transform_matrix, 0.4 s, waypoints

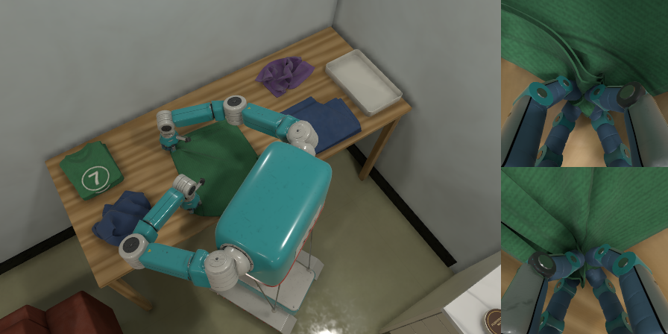R 598 -132 795, 7 2 -100, 47 88 5, 3, tips 0 -8 123, 10 0 124, 0 9 124, -9 0 124. L 354 64 795, 1 0 -100, -77 -63 -1, 5, tips 0 8 122, 10 0 122, 0 -10 124, -7 0 123. Base. Camera -181 492 2351, 24 -41 -88, -86 -50 0
right matrix: -0.878 0.474 0.070 0.598 0.476 0.879 0.017 -0.132 -0.053 0.048 -0.997 0.795; gripper: 0.003; thumb: 0.000 -0.008 0.123; index: 0.010 0.000 0.124; middle: 0.000 0.009 0.124; ring: -0.009 0.000 0.124
left matrix: 0.632 -0.775 0.006 0.354 -0.775 -0.632 0.004 0.064 0.001 -0.007 -1.000 0.795; gripper: 0.005; thumb: 0.000 0.008 0.122; index: 0.010 0.000 0.122; middle: 0.000 -0.010 0.124; ring: -0.007 0.000 0.123
base: 0.000 0.000 0.000

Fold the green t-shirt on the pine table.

right matrix: -0.878 0.475 0.067 0.597 0.477 0.879 0.016 -0.134 -0.051 0.046 -0.998 0.799; gripper: 0.000; thumb: 0.000 0.025 0.093; index: -0.033 0.000 0.076; middle: 0.000 -0.033 0.076; ring: 0.036 0.000 0.074
left matrix: 0.633 -0.774 0.001 0.352 -0.774 -0.633 0.006 0.062 -0.004 -0.005 -1.000 0.802; gripper: 0.000; thumb: 0.000 -0.021 0.095; index: -0.030 0.000 0.080; middle: 0.000 0.033 0.075; ring: 0.034 0.000 0.076
